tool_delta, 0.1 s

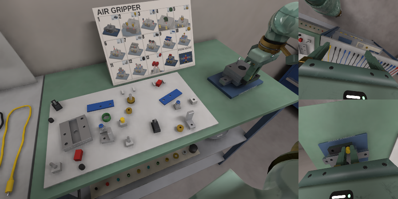R 391 372 447, -1 100 1, -88 0 -47, 13. L -445 186 -118, 0 100 0, -88 0 -48, 110. Base. Head -29 49. Camera 1310, 0 75 66, 100 0 0

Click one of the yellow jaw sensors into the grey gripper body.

R499499501500499500487 L499499500500500500500 B500500500
